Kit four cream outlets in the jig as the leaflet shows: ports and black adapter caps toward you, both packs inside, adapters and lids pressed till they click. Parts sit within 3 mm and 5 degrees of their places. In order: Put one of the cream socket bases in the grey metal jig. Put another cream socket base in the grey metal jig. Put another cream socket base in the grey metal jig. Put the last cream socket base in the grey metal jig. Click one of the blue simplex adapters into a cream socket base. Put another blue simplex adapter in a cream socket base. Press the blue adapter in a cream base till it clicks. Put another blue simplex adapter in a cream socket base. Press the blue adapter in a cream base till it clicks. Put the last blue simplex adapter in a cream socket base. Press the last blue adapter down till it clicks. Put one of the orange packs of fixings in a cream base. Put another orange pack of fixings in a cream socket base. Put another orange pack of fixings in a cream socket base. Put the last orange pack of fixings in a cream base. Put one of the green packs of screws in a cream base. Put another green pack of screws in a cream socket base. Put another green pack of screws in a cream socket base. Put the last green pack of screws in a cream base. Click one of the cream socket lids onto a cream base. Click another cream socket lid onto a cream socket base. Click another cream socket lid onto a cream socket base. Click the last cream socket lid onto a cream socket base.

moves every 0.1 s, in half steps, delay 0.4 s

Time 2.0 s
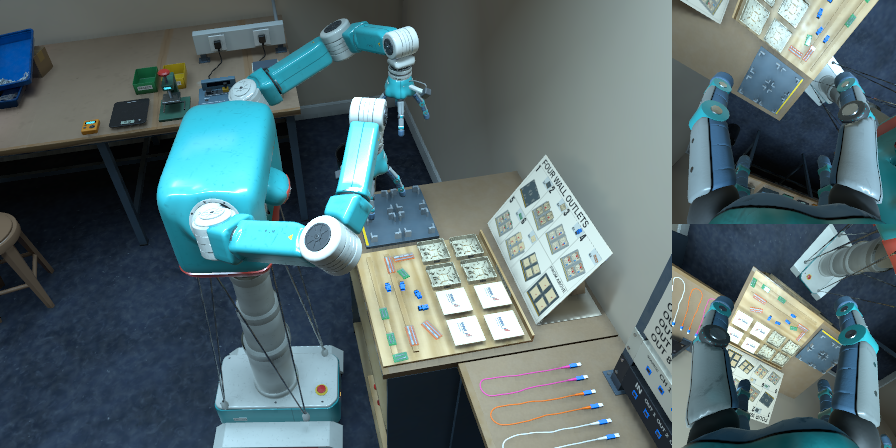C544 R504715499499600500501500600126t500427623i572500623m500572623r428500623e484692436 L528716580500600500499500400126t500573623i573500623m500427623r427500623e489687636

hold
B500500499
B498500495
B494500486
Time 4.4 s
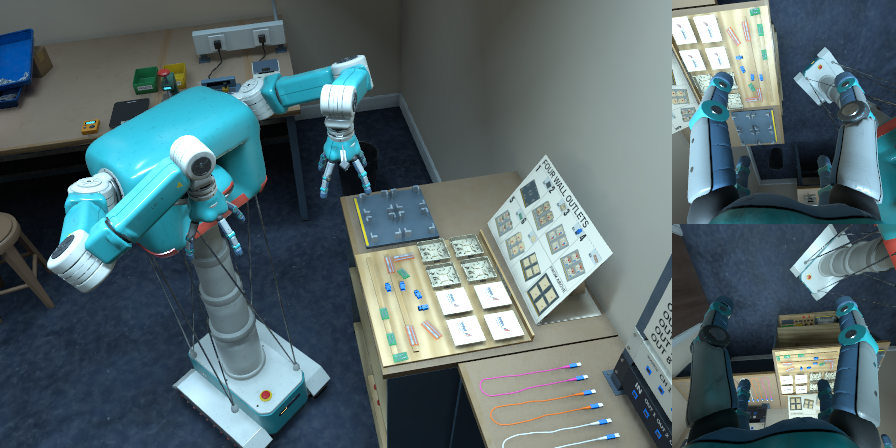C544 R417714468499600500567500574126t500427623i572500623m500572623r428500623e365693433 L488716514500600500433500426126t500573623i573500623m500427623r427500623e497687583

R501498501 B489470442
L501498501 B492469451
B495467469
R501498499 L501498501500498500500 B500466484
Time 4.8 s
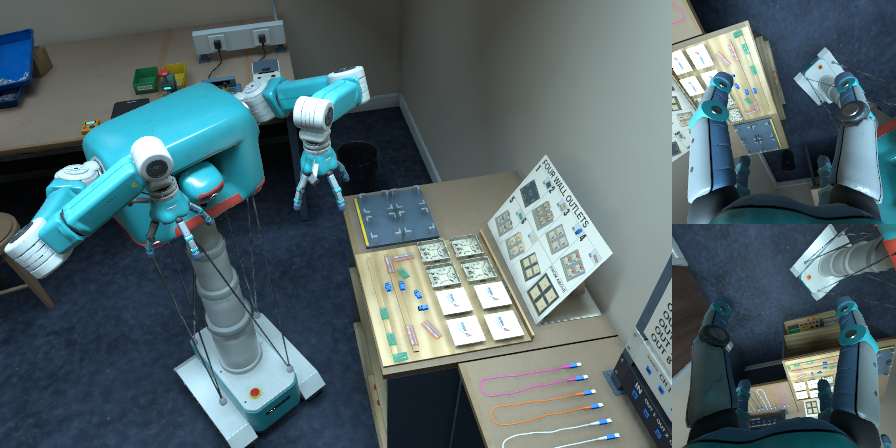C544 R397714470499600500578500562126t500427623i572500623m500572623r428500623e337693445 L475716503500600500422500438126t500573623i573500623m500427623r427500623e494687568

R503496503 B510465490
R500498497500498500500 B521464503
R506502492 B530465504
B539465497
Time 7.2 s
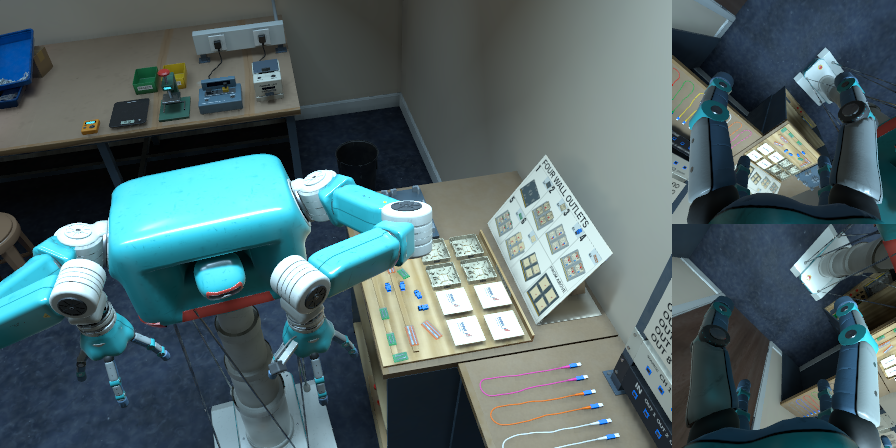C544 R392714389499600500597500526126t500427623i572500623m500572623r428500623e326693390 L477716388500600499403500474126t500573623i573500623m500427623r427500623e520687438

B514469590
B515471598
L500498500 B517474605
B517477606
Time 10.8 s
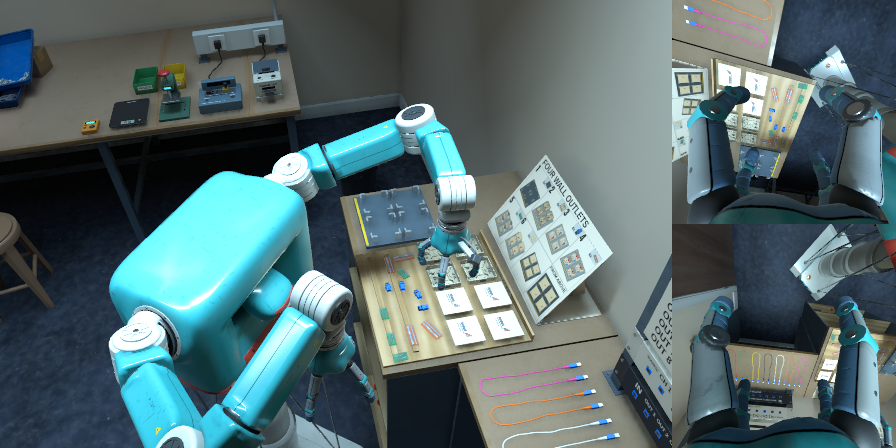C544 R483714379499600500546500589126t500427623i572500623m500572623r428500623e437693333 L546740463500600500466500406096t500555624i555500624m500446624r445500624e535695532

L515576573500486500500i511500500m500489500r489500500
L515574573500486500500
L513576574500486500500
L513576574500486500500
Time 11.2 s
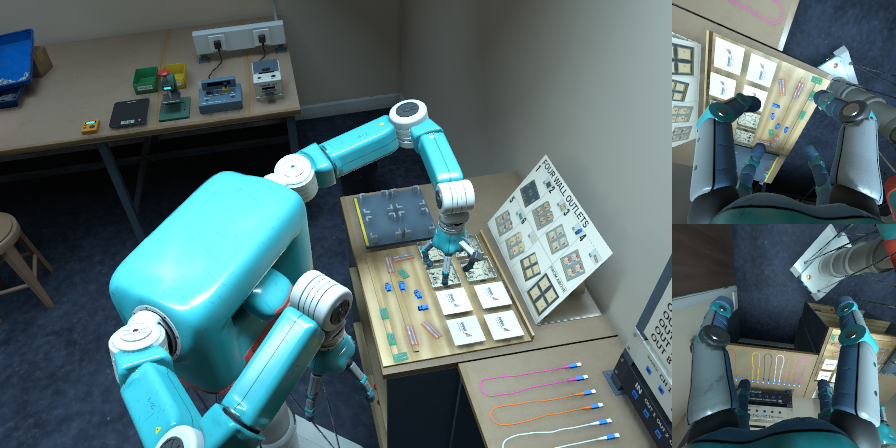C544 R483714379499600500546500589126t500427623i572500623m500572623r428500623e437693333 L550757479500600500477500403080t500550624i544500624m500456624r456500624e531702547

L514576571500488500500
L515576570500488500500
L514576571500486500500
L514576571500486500500
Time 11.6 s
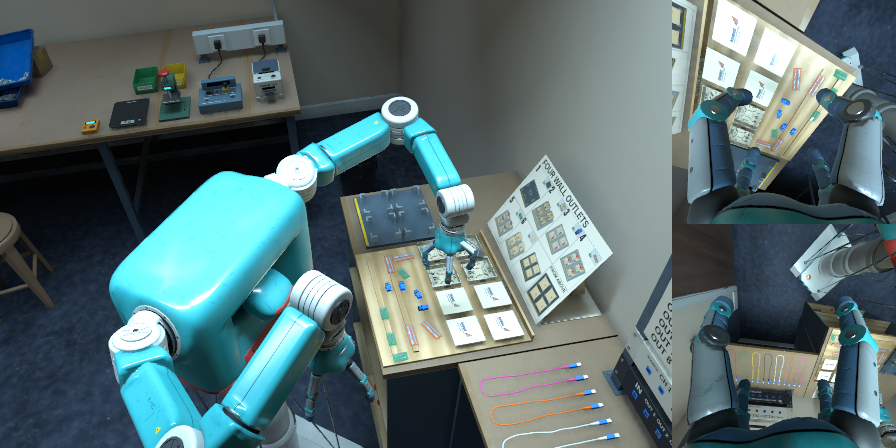C544 R483714379499600500546500589126t500427623i572500623m500572623r428500623e437693333 L554776498500600500489500401091t500552623i552500623m500448623r448500623e524708562

L514580571500486500500
L514580569499486499500
L512578567499486499500
L511572560500486500500
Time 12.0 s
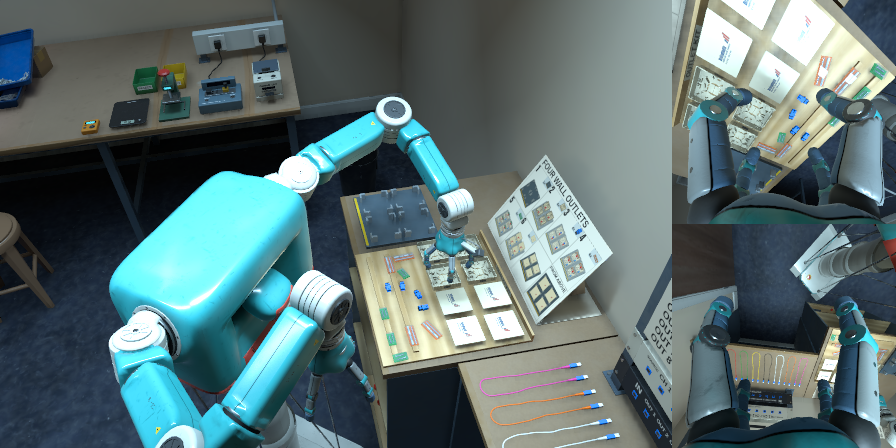C544 R483714379499600500546500589126t500427623i572500623m500572623r428500623e437693333 L557792511500600500497500400091t500552623i552500623m500448623r448500623e521711567

L509564549500486500500
L506552533501488499500
L503540521501492499500
L501520510
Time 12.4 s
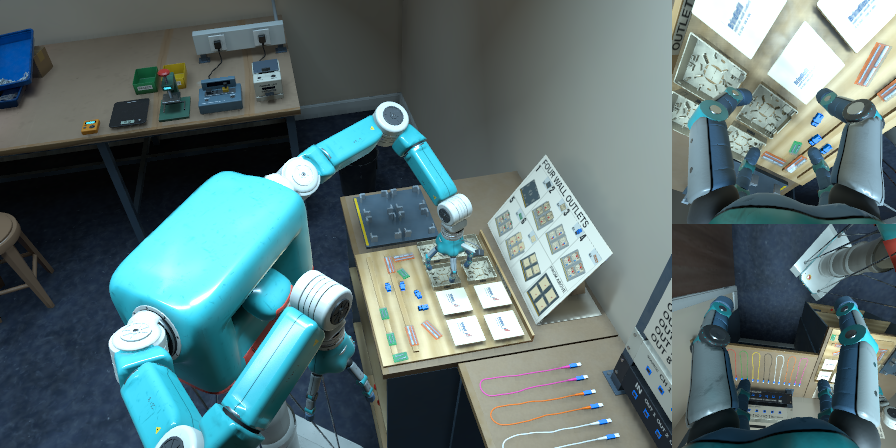C544 R483714379499600500546500589126t500427623i572500623m500572623r428500623e437693333 L560810526500600500508500400091t500552623i552500623m500448623r448500623e518717571

hold
L499498501
hold
hold
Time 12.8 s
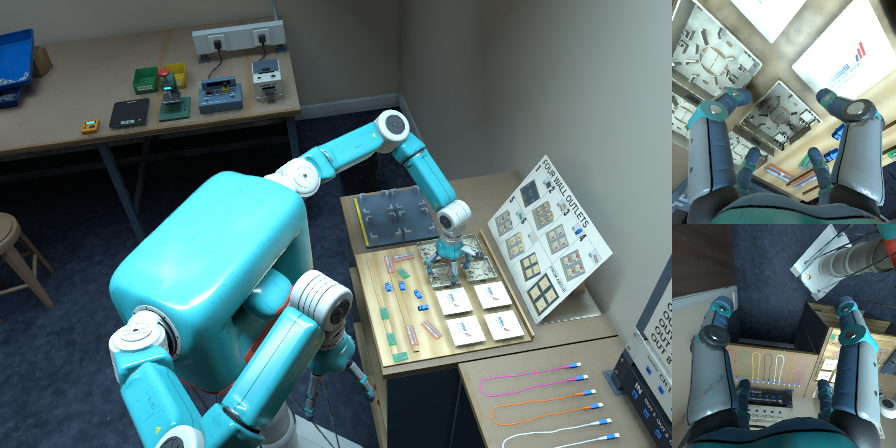C544 R483714379499600500546500589126t500427623i572500623m500572623r428500623e437693333 L562821533500600500515500401091t500552623i552500623m500448623r448500623e519723570

hold
L497494500
hold
hold
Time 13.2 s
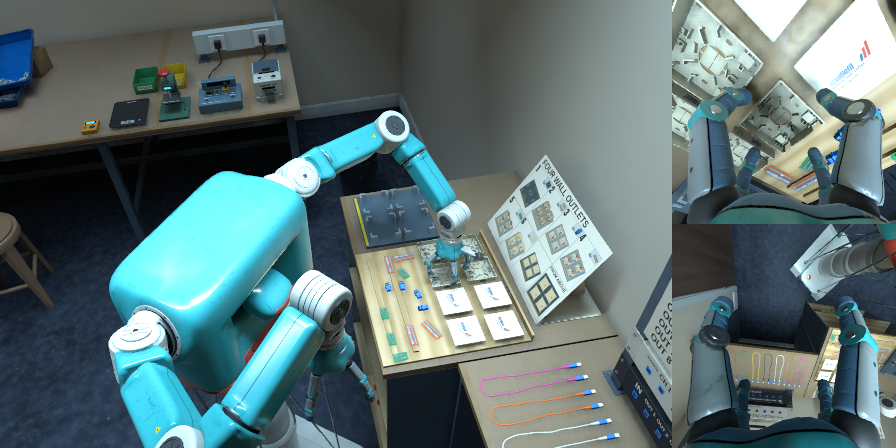C544 R483714379499600500546500589126t500427623i572500623m500572623r428500623e437693333 L562821533500600500515500401091t500552623i552500623m500448623r448500623e519723570

hold
L491504511500498500500
L483516520
L485530516501498499500e501508499
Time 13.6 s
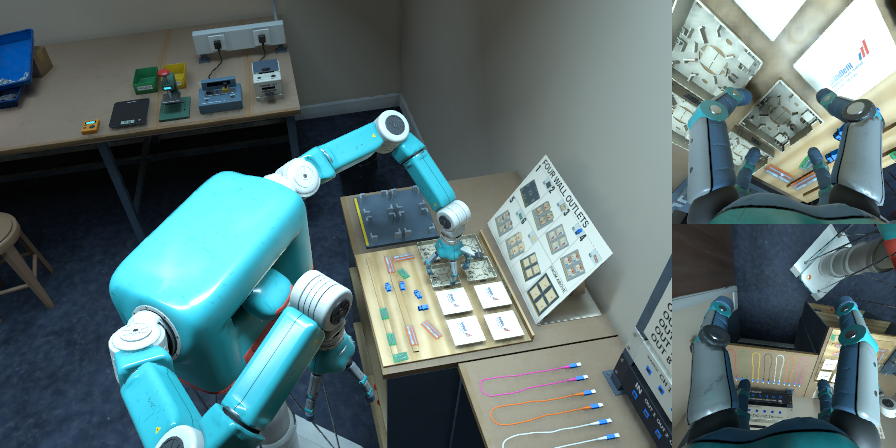C544 R483714379499600500546500589126t500427623i572500623m500572623r428500623e437693333 L562820533500600500515500401091t500552623i552500623m500448623r448500623e518723571

L494538505
L499532499500500500500
L499520501
L499508501
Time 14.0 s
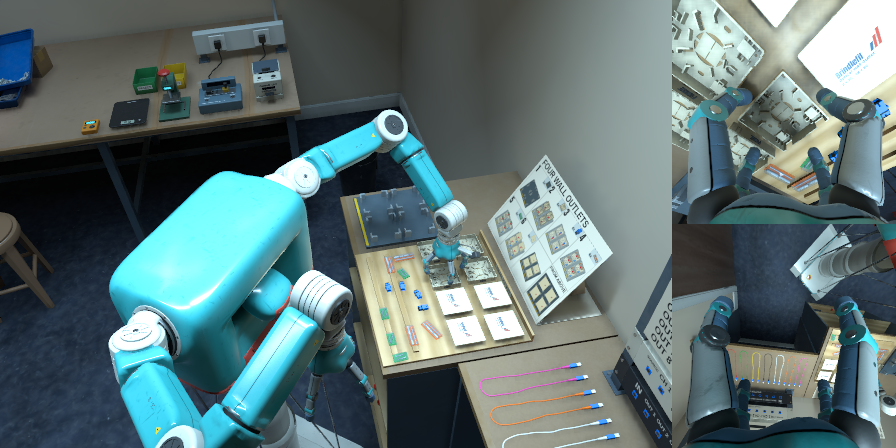C544 R483714379499600500546500589126t500427623i572500623m500572623r428500623e437693333 L560823536500600500517500401091t500552623i552500623m500448623r448500623e518723572

hold
hold
hold
Lt500493500i492500500m500508500r508500500
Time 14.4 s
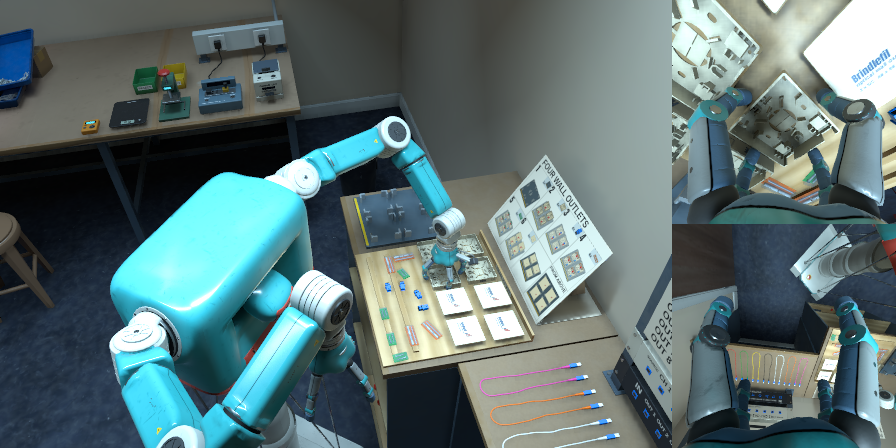C544 R483714379499600500546500589126t500427623i572500623m500572623r428500623e437693333 L559830536500600501517501401091t500552623i552500623m500448623r448500623e519727570

Li490500500m500510500r510500500
Li495500500m500505500r505500500
Lt500499500i496500500m500503500r504500500
Lt500493500i488500499m500512499r512500499
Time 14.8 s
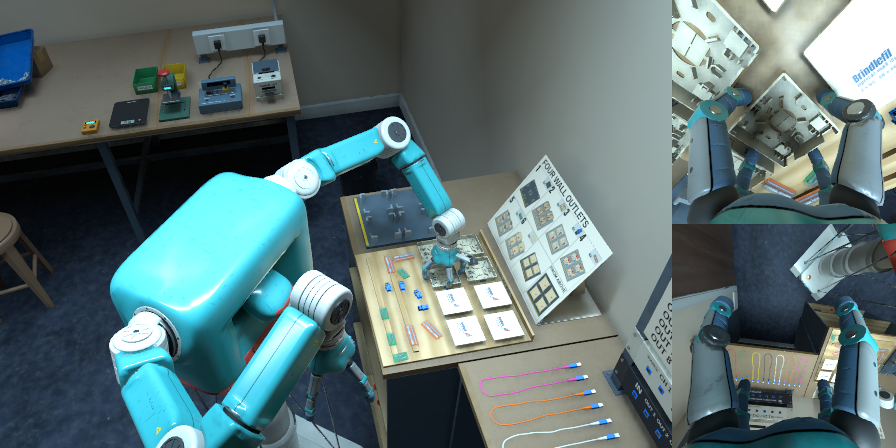C544 R483714379499600500546500589126t500427623i572500623m500572623r428500623e437693333 L560830536500600501517501401090t500552623i552500623m500448623r448500623e519727570

Lt500487499i480500497m500520497r520500497
L499488501t500485498i477500496m500522496r523500496
L499472501
L497456508m500521497
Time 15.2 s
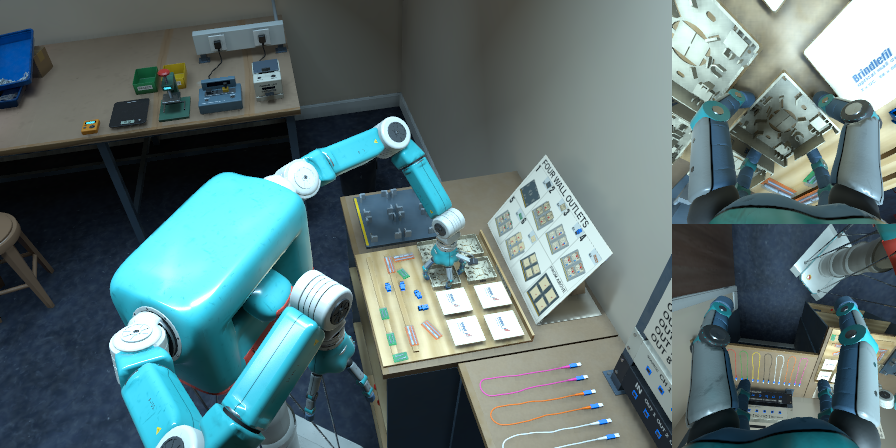C544 R483714379499600500546500589126t500427623i572500623m500572623r428500623e437693333 L559830536500600501517501401083t500549623i548500623m500452623r452500623e519727570

L495446521i478500497
L488452546
L478468574
L473484592
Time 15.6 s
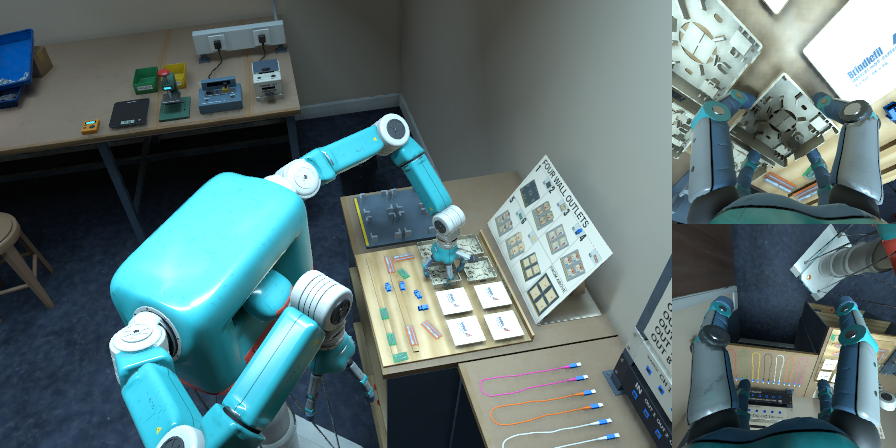C544 R483714379499600500546500589126t500427623i572500623m500572623r428500623e437693333 L559825537500600501517501401081t500547623i547500623m500453623r453500623e518724571

L473492595
L474496596
L474498596
L473498598
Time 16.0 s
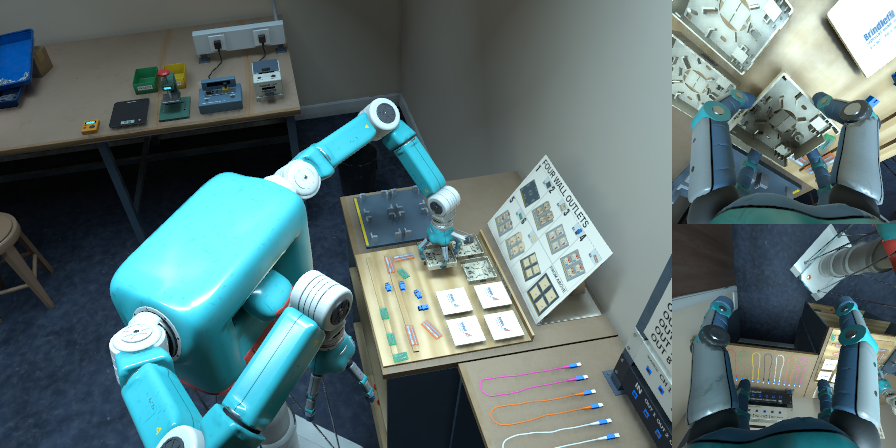C544 R483714379499600500546500589126t500427623i572500623m500572623r428500623e437693333 L555818551500600501517501401081t500547623i547500623m500453623r453500623e510715578

L473496598
L474496591
L476498581
L483502564
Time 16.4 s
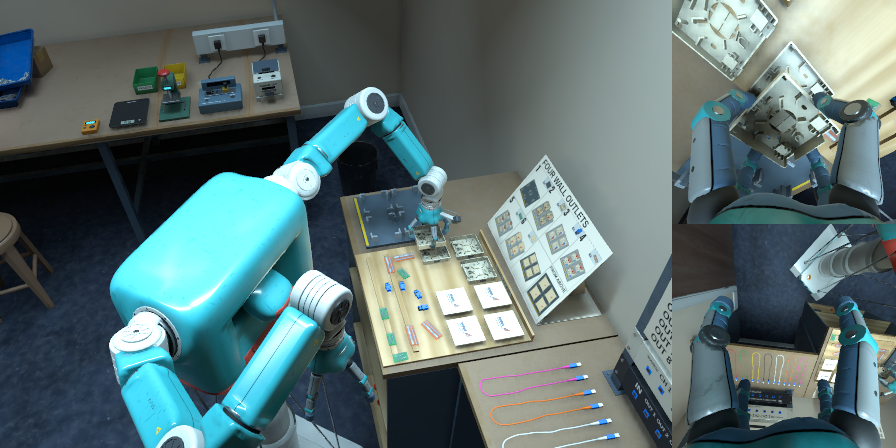C544 R483714379499600500546500589126t500427623i572500623m500572623r428500623e437693333 L550817572500600501517501401081t500547623i547500623m500453623r453500623e503710583

L486506550
L490506531
L495502513
hold
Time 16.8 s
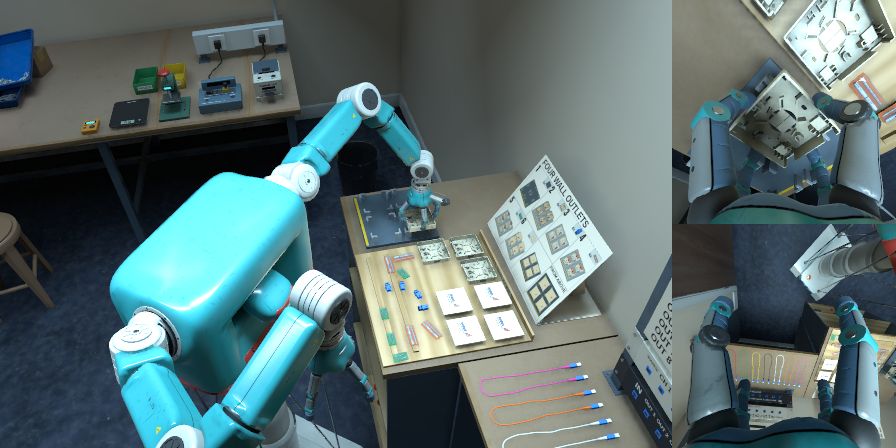C544 R483714379499600500546500589126t500427623i572500623m500572623r428500623e437693333 L545817588500600501517501401081t500547623i547500623m500453623r453500623e500708585

hold
L501506499
L503514500501502501500
L501516501
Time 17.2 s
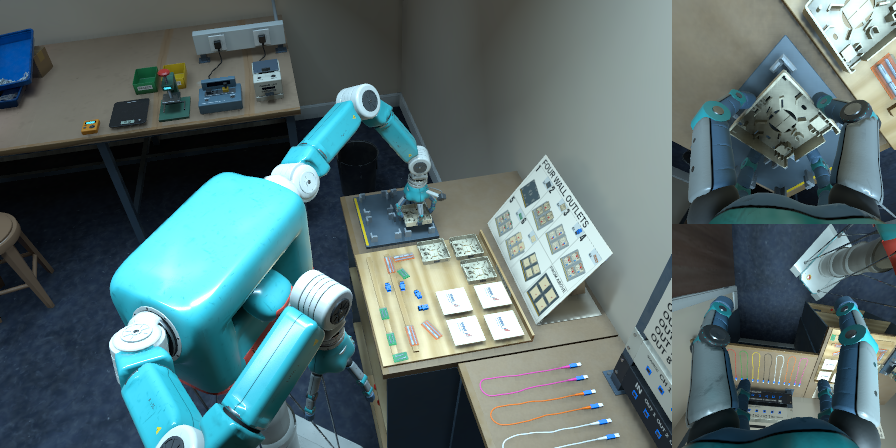C544 R483714379499600500546500589126t500427623i572500623m500572623r428500623e437693333 L544819594500600501517501401081t500547623i547500623m500453623r453500623e500709585

L500514500
L499514501
L499516501
L497518500
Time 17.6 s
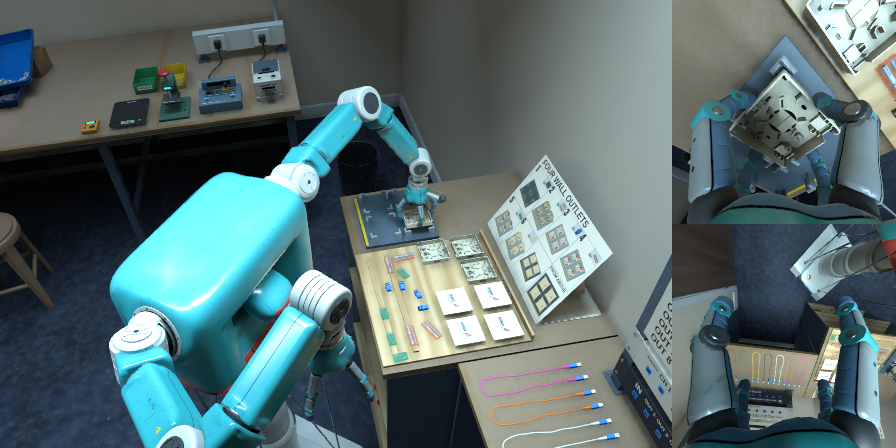C544 R483714379499600500546500589126t500427623i572500623m500572623r428500623e437693333 L544821594500600501516501401081t500547623i547500623m500453623r453500623e500710585

L497520500
L499518501
L499512501
L497504500
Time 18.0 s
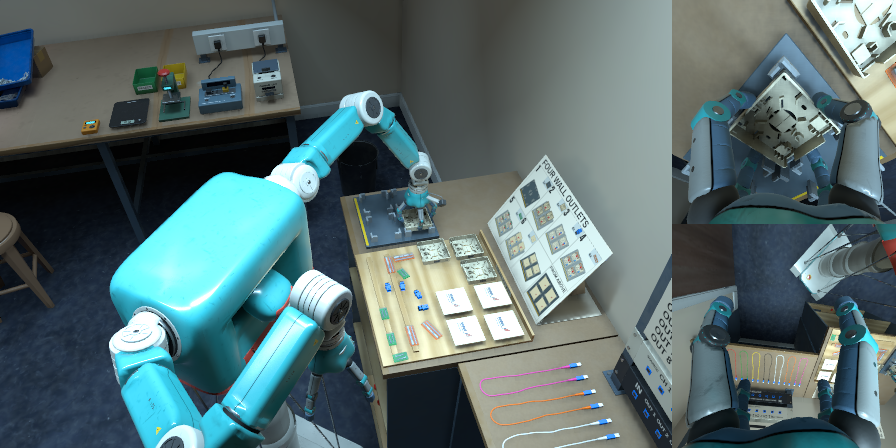C544 R483714379499600500546500589126t500427623i572500623m500572623r428500623e437693333 L544825594500600501516501401081t500547623i547500623m500453623r453500623e502714585

L496498498
L494498500
hold
hold
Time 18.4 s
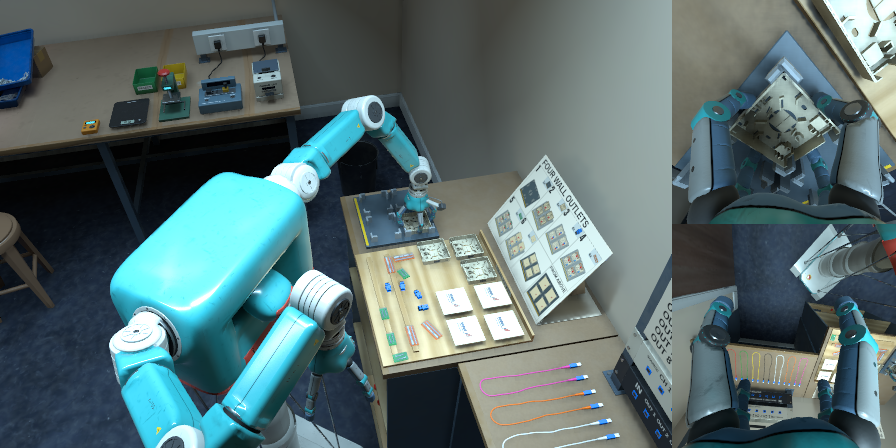C544 R483714379499600500546500589126t500427623i572500623m500572623r428500623e437693333 L544828594500600501516501401080t500547623i547500623m500453623r453500623e503717584

L494498500499500501500t500490499i483500498m500516498r516500498
Lt500496500i494500500m500506500r506500500
Lt500501500i501500500m500499500r499500500
Lt500502500i502500500m500498500r498500500
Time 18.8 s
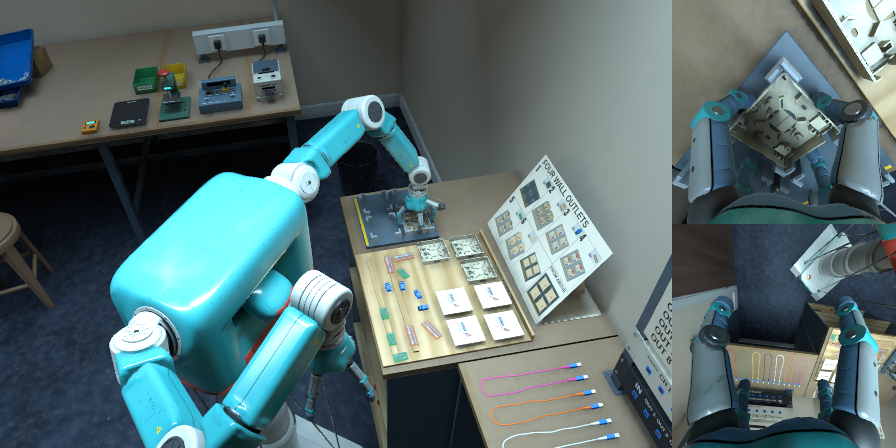C544 R483714379499600500546500589126t500427623i572500623m500572623r428500623e437693333 L544828594500600501516501401081t500547623i547500623m500453623r453500623e503717585

Lt500503500i503500500m500497500r497500500
Lt500504500i502500500m500497500r496500500
L500498500t500503500i502500500m500497500
hold
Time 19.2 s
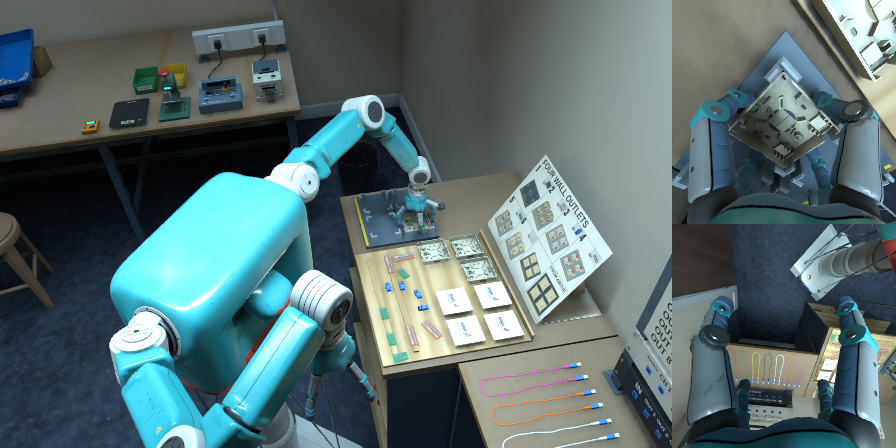C544 R483714379499600500546500589126t500427623i572500623m500572623r428500623e437693333 L544828594500600501516501401084t500549623i550500623m500451623r452500623e502717585

L500494500
L500478500i499500500r499500500
L502462496
L510454478
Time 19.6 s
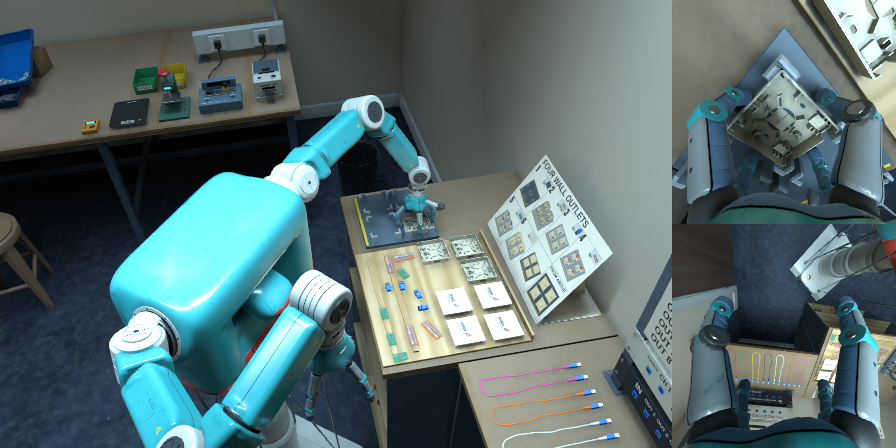C544 R483714379499600500546500589126t500427623i572500623m500572623r428500623e437693333 L544829594499600501516501401091t500553623i553500623m500448623r449500623e502717585

L516460453t500499500
L526474425
L533488408500502500500e525504486
L533496411
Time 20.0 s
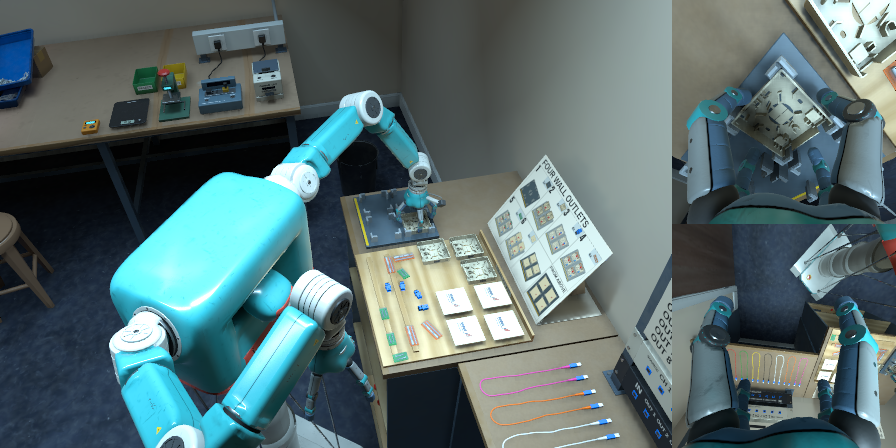C544 R483714379499600500546500589126t500427623i572500623m500572623r428500623e438693333 L545822592500600501516501401091t500553623i552500623m500448623r448500623e501712585

L529500422
L520506439
L513508458
L507504478
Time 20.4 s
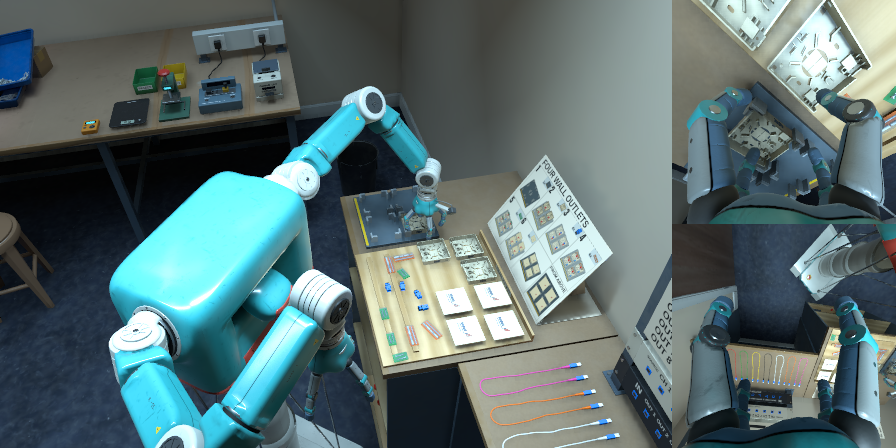C544 R483714379499600500546500589126t500427623i572500623m500572623r428500623e437693333 L551819574500600501515501401090t500552623i552500623m500448623r448500623e505711582

hold
hold
L499498501
L500500500
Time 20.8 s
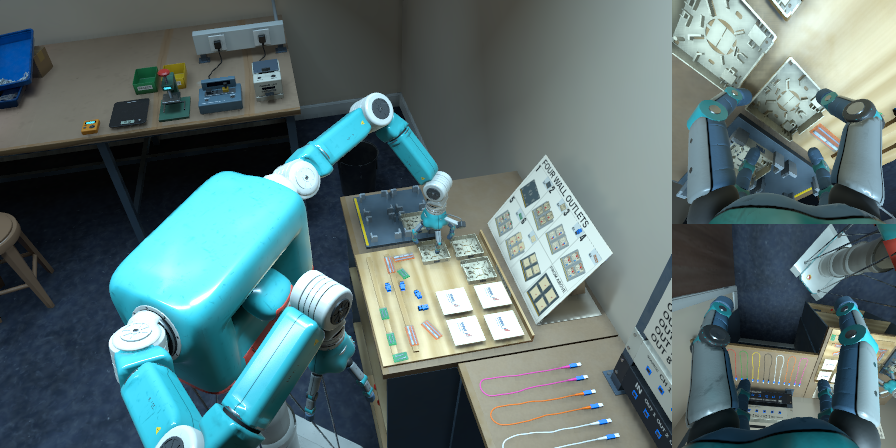C544 R483714379499600500546500589126t500427623i572500623m500572623r428500623e437693333 L555821564499600501515501401090t500552623i552500623m500448623r448500623e508714580

L499508493500498497500
L499516487500496497500
L499528490
L499538499
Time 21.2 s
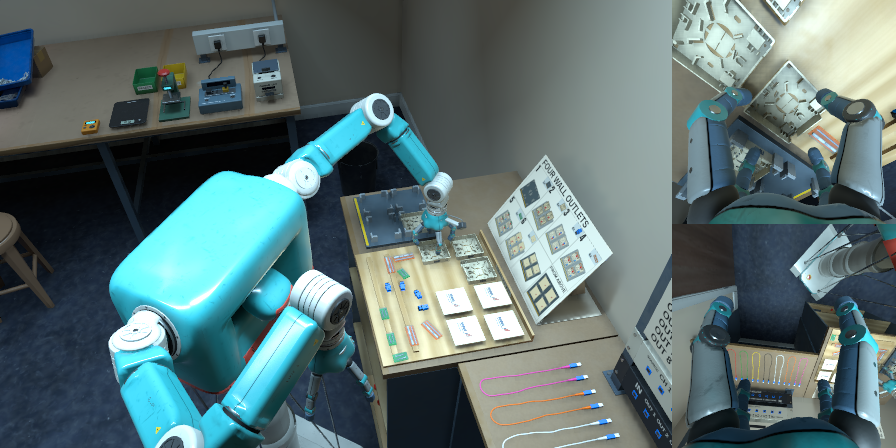C544 R483714379499600500546500589126t500427623i572500623m500572623r428500623e437693333 L555821564499600501515501401090t500552623i552500623m500448623r448500623e509715580

L499534501
L499520501
L497508500
hold
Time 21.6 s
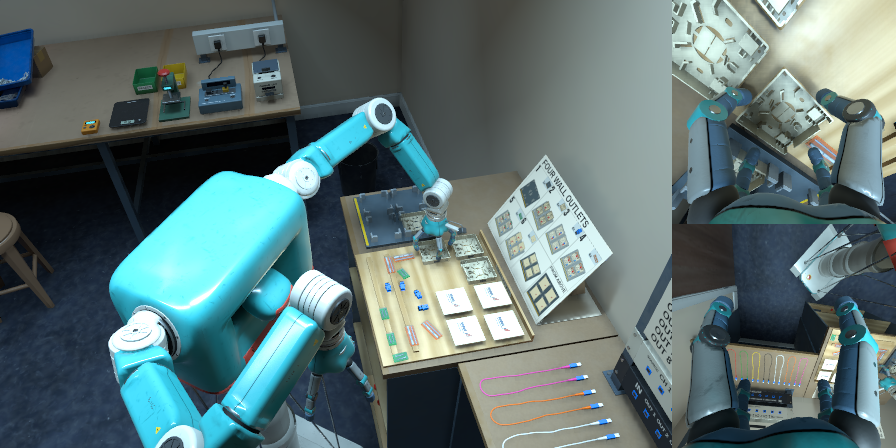C544 R483714379499600500546500589126t500427623i572500623m500572623r428500623e437693333 L555826562501600501517501401090t500552623i552500623m500448623r448500623e510717579

hold
Lt500496500i495500500m500504500r504500500
Lt500490500m500505500r510500500
Li495500500m500505500r505500500
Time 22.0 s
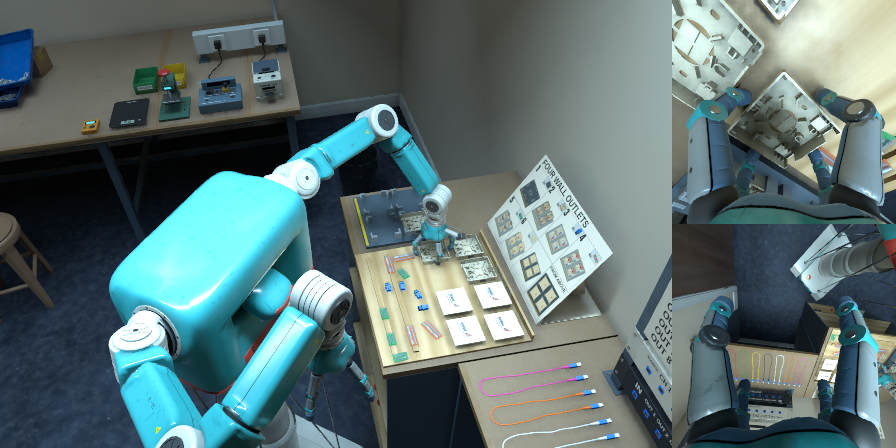C544 R483714379499600500546500589126t500427623i572500623m500572623r428500623e437693333 L555830562501600501517501401090t500552623i552500623m500448623r448500623e511721578

Lt500503500i499500500m500501500r501500500
Lt500499500i491500500m500509500r508500500
Lt500492499i482500498m500518498r517500498
L500494500t500486499i476500497m500523497r523500497
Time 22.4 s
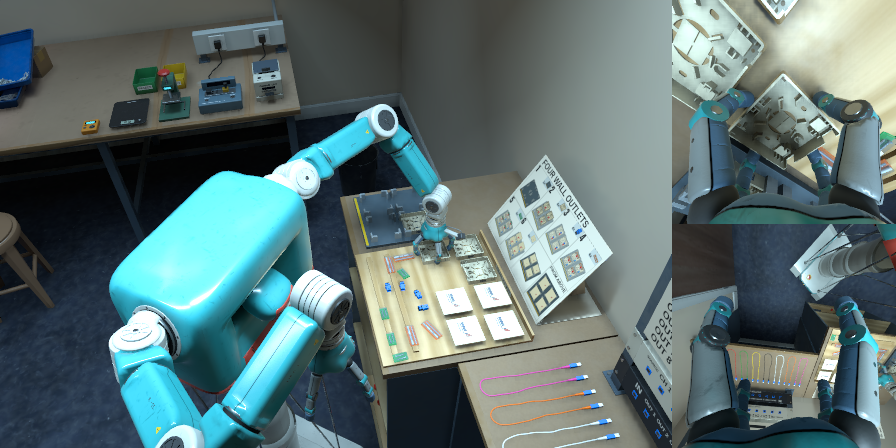C544 R483714379499600500546500589126t500427623i572500623m500572623r428500623e437693333 L555830562501600501517501401083t500547623i549500623m500451623r452500623e511721578

L500478500
L498462504
L495450518
L491446538
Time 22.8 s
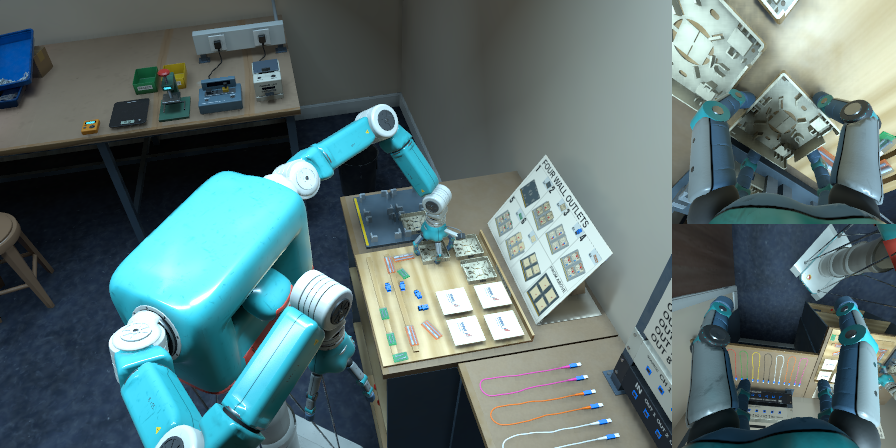C544 R483714379499600500546500589126t500427623i572500623m500572623r428500623e437693333 L555830562501600501517501401081t500547623i547500623m500453623r453500623e511721578

L483460567
L474480591500502500500
L474492602
L475496604
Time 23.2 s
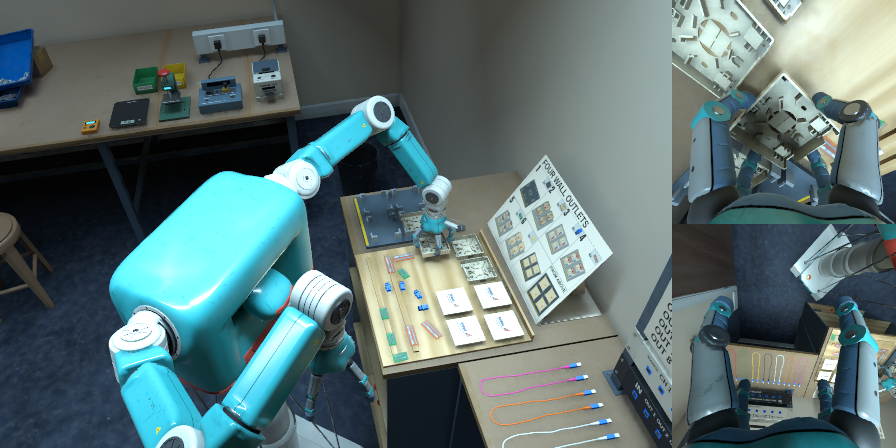C544 R483714379499600500546500589126t500427623i572500623m500572623r428500623e437693333 L554820566501600501517501401081t500547623i547500623m500453623r453500623e507714581

L474496602
L474496602
L471498605
L473500601
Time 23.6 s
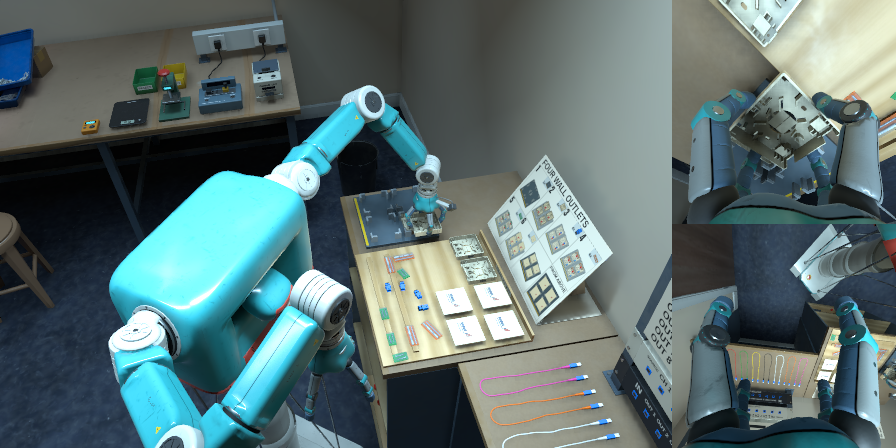C544 R483714379499600500546500589126t500427623i572500623m500572623r428500623e437693333 L549818584501600501516501401081t500547623i547500623m500453623r453500623e503710584

L476500592
L479500578
L485506557
L488508543501502499500
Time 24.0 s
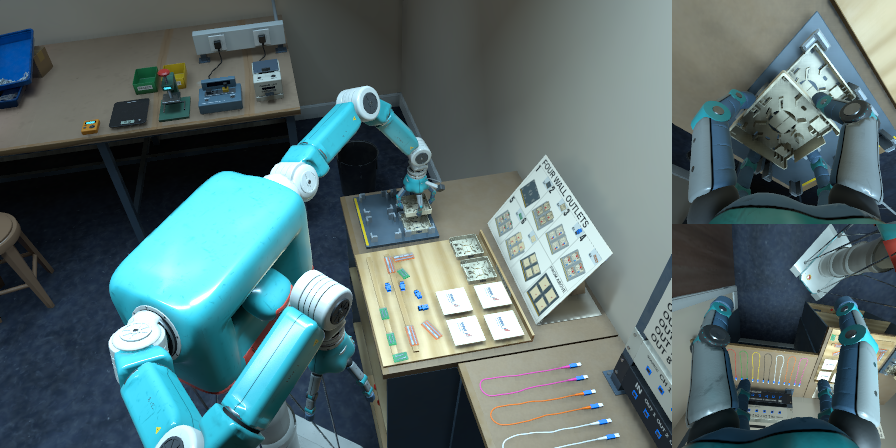C544 R483714379499600500546500589126t500427623i572500623m500572623r428500623e437693333 L544818607501600501516501401081t500547623i547500623m500453623r453500623e500710586

L493506522
hold
hold
hold
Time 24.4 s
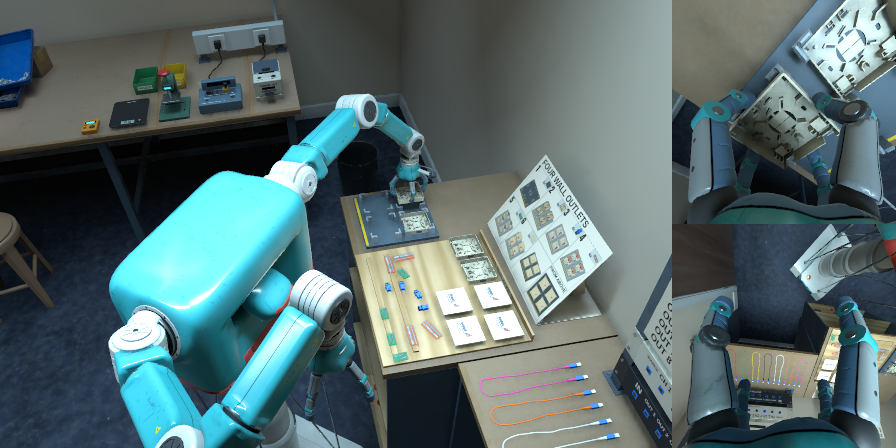C544 R483714379499600500546500589126t500427623i572500623m500572623r428500623e437693333 L540819622501600501515500401081t500547623i547500623m500453623r453500623e499716587

L500504497500500503500
L500510497501500504500
L500514497
L500514500
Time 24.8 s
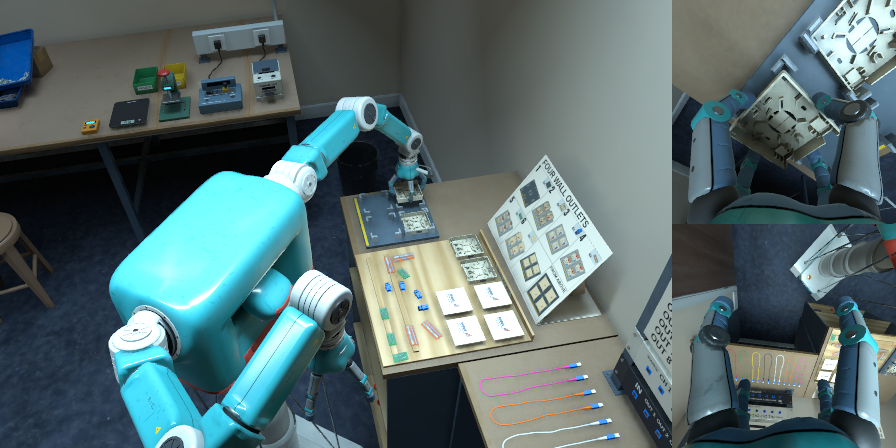C544 R483714379499600500546500589126t500427623i572500623m500572623r428500623e437693333 L540820624502600501515501401081t500547623i547500623m500453623r453500623e498718587

L499514501
L499516501
L497520500
L497520500e509520495
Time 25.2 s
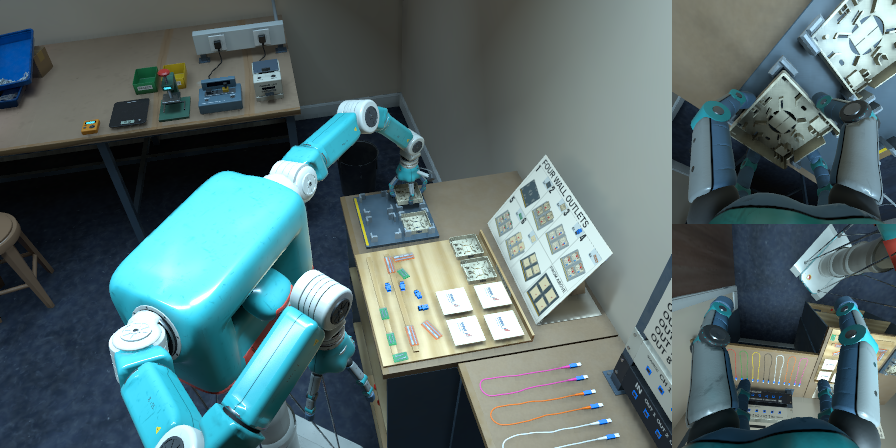C544 R483714379499600500546500589126t500427623i572500623m500572623r428500623e437693333 L540823623500600502515502401081t500547623i547500623m500453623r453500623e499722587

L499516501
L497512500
hold
L494500500
